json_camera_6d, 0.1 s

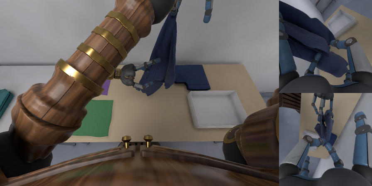R 130 -304 413, 0 47 88, 44 -79 42, 0, tips 0 -11 173, 122 0 175, 1 9 172, -116 0 177. L 61 -93 683, 93 6 35, 12 88 -46, 53, tips 0 37 179, 146 0 157, 0 -36 179, -146 0 158. Base. Camera 1703, 0 -47 -89
{"right": {"position": [0.130, -0.304, 0.413], "rotation": [-0.898, -0.390, 0.205, 0.440, -0.793, 0.422], "gripper": 0.000, "thumb": [0.000, -0.011, 0.173], "index": [0.122, 0.000, 0.175], "middle": [0.001, 0.009, 0.172], "ring": [-0.116, 0.000, 0.177]}, "left": {"position": [0.061, -0.093, 0.683], "rotation": [0.337, -0.472, -0.814, 0.115, 0.879, -0.462], "gripper": 0.053, "thumb": [0.000, 0.037, 0.179], "index": [0.146, 0.000, 0.157], "middle": [0.000, -0.036, 0.179], "ring": [-0.146, 0.000, 0.158]}, "base": [0.000, 0.000, 0.000]}

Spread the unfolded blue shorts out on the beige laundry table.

{"right": {"position": [0.130, -0.304, 0.412], "rotation": [-0.898, -0.390, 0.205, 0.441, -0.793, 0.422], "gripper": 0.000, "thumb": [0.000, 0.007, 0.161], "index": [0.122, 0.000, 0.174], "middle": [0.000, -0.017, 0.152], "ring": [-0.116, 0.000, 0.177]}, "left": {"position": [0.061, -0.093, 0.683], "rotation": [0.337, -0.472, -0.814, 0.115, 0.879, -0.462], "gripper": 0.054, "thumb": [0.000, 0.037, 0.179], "index": [0.146, 0.000, 0.157], "middle": [0.000, -0.036, 0.179], "ring": [-0.146, 0.000, 0.157]}, "base": [0.000, 0.000, 0.000]}
